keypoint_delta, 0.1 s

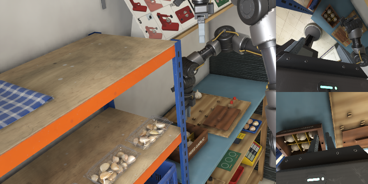R 149 847 1329, -2 100 2, 60 0 80, 24. L 198 348 1102, 0 100 0, 17 0 99, 110. Base. Camera 1811, -6 45 89, 99 12 0

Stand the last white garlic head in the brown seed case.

R525497557489499507489499507 L500500501500500500500500500
